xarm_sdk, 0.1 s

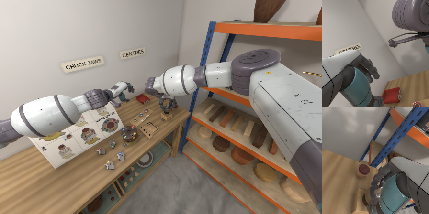R 778 -26 107, 0 0 -100, 47 -88 0, 41, tips 21 28 153, 34 89 154, 8 89 154. L 763 238 225, 55 -17 -82, -78 23 -57, 46, tips 22 -24 153, 34 -91 154, 9 -91 154. Base. Head 2 40. Camera 153 3 643, 76 2 -65, 3 -100 0
right.set_servo_cartesian([778.0, -26.3, 107.4, -180.0, 0.3, 28.2])
right.set_gripper_position(292)
right.move_thumb(20.9, 27.6, 153.0)
right.move_index(33.7, 88.6, 154.3)
right.move_middle(8.2, 89.1, 154.0)
left.set_servo_cartesian([763.3, 237.6, 225.4, -145.0, -0.1, -106.7])
left.set_gripper_position(331)
left.move_thumb(21.6, -24.4, 152.8)
left.move_index(33.7, -90.9, 154.4)
left.move_middle(9.3, -91.3, 154.3)
base.move(0.0, 0.0, 0.0)
head.move(1.5, 40.4)

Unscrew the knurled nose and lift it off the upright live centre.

right.set_servo_cartesian([779.1, -28.1, 108.4, -179.6, -0.1, 57.7])
right.set_gripper_position(183)
right.move_thumb(23.9, 53.6, 147.0)
right.move_index(32.5, 75.6, 151.2)
right.move_middle(8.2, 77.1, 151.0)
left.set_servo_cartesian([763.9, 237.1, 225.1, -145.0, 0.0, -106.7])
left.set_gripper_position(329)
left.move_thumb(21.3, -24.1, 152.9)
left.move_index(34.1, -91.0, 154.5)
left.move_middle(9.5, -91.0, 154.5)
base.move(0.2, 0.1, 0.0)
